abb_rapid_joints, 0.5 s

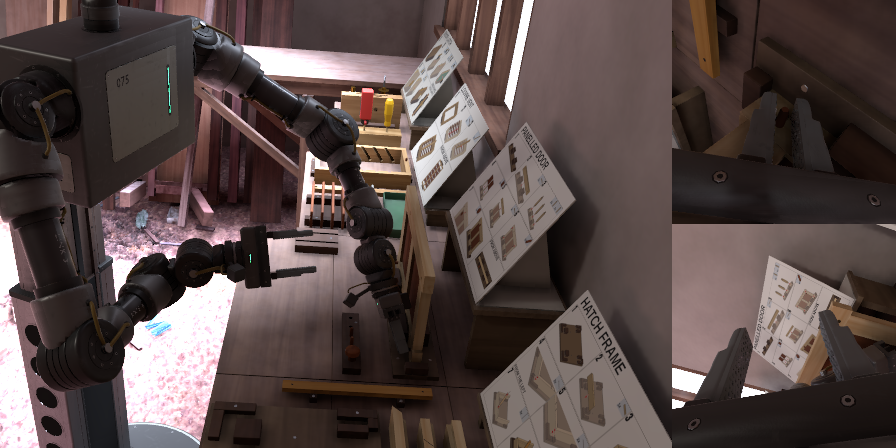R joints 32 23 -95 121 67 -23 -110, 480 -12 339, 87 48 10, 30 -36 -88, 56. L joints 57 27 -101 65 -13 -11 143, 646 167 41, 51 -39 -77, -28 77 -58, 14. Torso joints 911. Base. Camera 878 -1045 1015, -28 83 -49, 93 36 7
T_ROB_R: MoveAbsJ [31.9,23.1,-95.3,121.0,67.2,-23.3,-110.4], vmax, fine, tool0;
T_ROB_R: g_MoveTo 56.5;
T_ROB_L: MoveAbsJ [57.0,26.9,-101.4,64.8,-12.5,-11.1,142.9], vmax, fine, tool0;
T_ROB_L: g_MoveTo 14.2;
Set_torso [910.6];
Set_base [0.0,0.0,0.0];

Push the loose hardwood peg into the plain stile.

T_ROB_L: MoveAbsJ [56.8,27.1,-101.4,65.6,-12.4,-11.7,142.9], vmax, fine, tool0;
T_ROB_L: g_MoveTo 0.0;
Set_base [0.2,0.0,0.0];
